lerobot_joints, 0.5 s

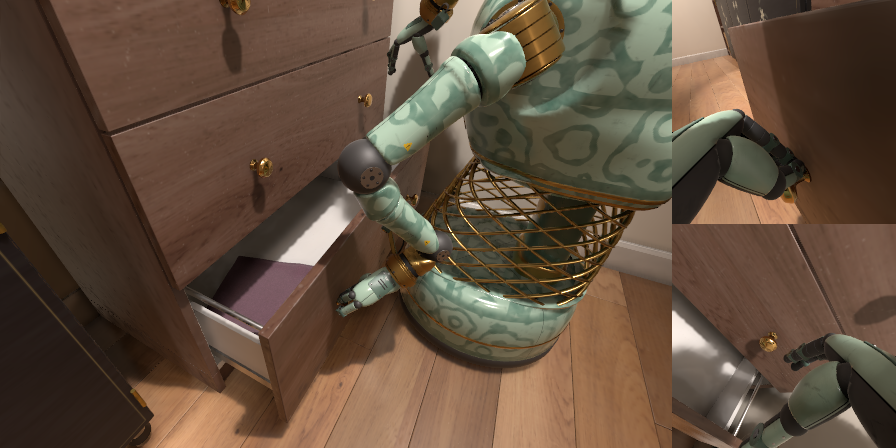R joints 140 19 76 137 103 89 -67, 279 -95 543, -11 -25 -96, 98 -18 -6, 81, tips 13 -10 103, 18 89 104, 3 90 105. L joints 52 35 22 105 2 99 53, 234 315 216, 61 -4 -79, -15 -99 -6, 0, tips 20 -36 101, 17 -43 106, 4 -51 107. Torso joints 204. Camera 59 673 705, 38 -70 -61, -88 -47 0
{"right_j1.pos": 139.5, "right_j2.pos": 18.9, "right_j3.pos": 75.8, "right_j4.pos": 136.7, "right_j5.pos": 102.8, "right_j6.pos": 88.9, "right_j7.pos": -66.8, "right_grip.pos": 100, "right_thumb_x.pos": 12.6, "right_thumb_y.pos": -10.4, "right_thumb_z.pos": 103.3, "right_index_x.pos": 17.8, "right_index_y.pos": 89.0, "right_index_z.pos": 104.3, "right_middle_x.pos": 3.4, "right_middle_y.pos": 89.6, "right_middle_z.pos": 105.3, "left_j1.pos": 51.8, "left_j2.pos": 35.3, "left_j3.pos": 22.0, "left_j4.pos": 105.1, "left_j5.pos": 1.6, "left_j6.pos": 99.0, "left_j7.pos": 53.2, "left_grip.pos": 0, "left_thumb_x.pos": 19.8, "left_thumb_y.pos": -35.7, "left_thumb_z.pos": 100.7, "left_index_x.pos": 17.0, "left_index_y.pos": -42.8, "left_index_z.pos": 105.6, "left_middle_x.pos": 3.9, "left_middle_y.pos": -51.3, "left_middle_z.pos": 107.4, "t1.pos": 204.1}

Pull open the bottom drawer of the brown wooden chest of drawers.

{"right_j1.pos": 139.5, "right_j2.pos": 18.7, "right_j3.pos": 75.8, "right_j4.pos": 136.6, "right_j5.pos": 102.9, "right_j6.pos": 88.9, "right_j7.pos": -66.7, "right_grip.pos": 100, "right_thumb_x.pos": 12.6, "right_thumb_y.pos": -10.3, "right_thumb_z.pos": 103.3, "right_index_x.pos": 17.8, "right_index_y.pos": 89.0, "right_index_z.pos": 104.3, "right_middle_x.pos": 3.4, "right_middle_y.pos": 89.6, "right_middle_z.pos": 105.3, "left_j1.pos": 52.0, "left_j2.pos": 35.5, "left_j3.pos": 22.0, "left_j4.pos": 105.4, "left_j5.pos": 1.8, "left_j6.pos": 98.9, "left_j7.pos": 53.1, "left_grip.pos": 45, "left_thumb_x.pos": 12.6, "left_thumb_y.pos": -13.4, "left_thumb_z.pos": 103.8, "left_index_x.pos": 17.8, "left_index_y.pos": -64.6, "left_index_z.pos": 105.4, "left_middle_x.pos": 3.0, "left_middle_y.pos": -64.3, "left_middle_z.pos": 104.6, "t1.pos": 204.2}
